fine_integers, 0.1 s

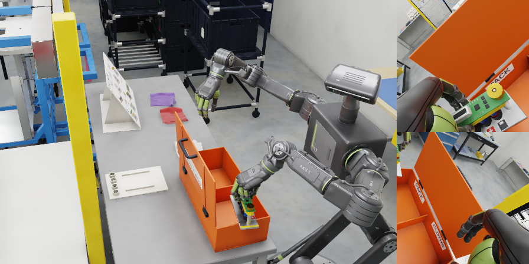R 497 -235 350, 0 0 -100, 78 63 0, 39, tips 15 20 125, 24 74 125, 6 74 125, -10 40 66, -21 39 60. L 466 166 245, -1 -1 -100, -100 8 1, 26, tips 15 -29 124, 23 -70 126, 5 -70 125, -10 -43 56, -22 -42 51. Base. Camera 922 1227 1257, -21 -81 -55, -97 23 3
49741,-23473,35024,13516,28304,-44,3866,1472,2002,12460,2361,7358,12524,618,7379,12507,-963,4017,6596,-2099,3943,5950,46596,16640,24521,21241,-23009,-26,2579,1474,-2902,12401,2329,-6985,12559,541,-6976,12531,-1029,-4313,5609,-2191,-4170,5070,0,0,0

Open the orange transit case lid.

48349,-26683,34110,12146,28928,-42,4256,1475,1803,12460,2360,7511,12523,644,7611,12505,-967,4022,6606,-2163,3936,5946,46624,14682,24621,21537,-22725,-38,1098,1891,-6394,10896,2203,-5091,11962,513,-5187,11831,-1064,-4263,5572,-2151,-4168,5063,-2,-4,-2
